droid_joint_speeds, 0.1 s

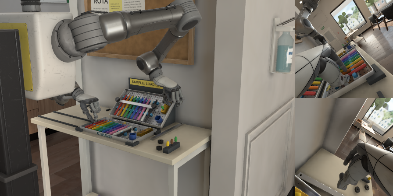R joints 94 43 -111 95 -102 90 -17, 582 -236 133, 12 -5 -99, 0 -100 5, 14, tips 16 30 122, 18 72 123, 6 47 80, -11 43 72. L joints 34 63 -77 104 -33 28 72, 434 123 40, 1 -44 -90, -2 90 -44, 5, tips 16 -34 134, 17 -61 136, 7 -49 68, -11 -47 61. Torso joints 822. Camera -645 -1021 545, 77 59 -25, 60 -80 -1

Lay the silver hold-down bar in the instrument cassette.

[0.00, 0.00, 0.00, 0.00, 0.00, 0.00, 0.00, 0.87, 0.000, 0.000, 0.000, 0.000, 0.000, 0.000, 0.000, 0.000, 0.000, 0.000, 0.000, 0.000, 0.55, 0.46, -0.23, 0.42, -0.14, -0.07, 0.57, 0.96, 0.000, 0.000, 0.000, 0.000, 0.000, 0.000, 0.000, 0.000, 0.000, 0.000, 0.000, 0.000, 0.000]
